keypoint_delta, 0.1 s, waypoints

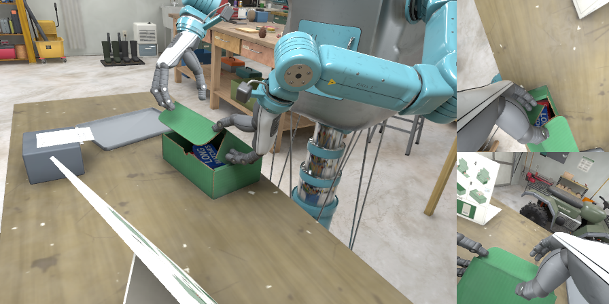R -78 221 661, 29 94 -16, -83 16 -54, 60, tips 15 9 125, 21 84 125, 4 84 125. L 11 276 576, -72 44 54, -48 -87 7, 49, tips 16 -15 125, 21 -79 126, 4 -79 126. Base. Camera 404, 3 46 89, 100 -6 0

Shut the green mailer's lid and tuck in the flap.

R512509494481510505495499499t500500500i500500500m500500500 L500501501506511498492487500t501496500i500500500m500501500 B500500500
